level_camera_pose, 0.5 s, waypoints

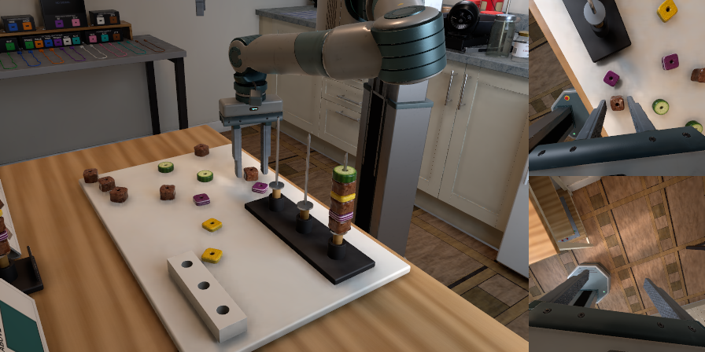R -214 202 1633, 0 100 0, -8 0 100, 128. L -24 457 922, 1 100 0, -96 1 -29, 49. Base. Camera 496, 1 46 89, 100 -1 0
R447551658500600500492500600128 L494614481501600500404501471049 B500500500

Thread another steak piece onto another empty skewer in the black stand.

L494612480501600500404501471028
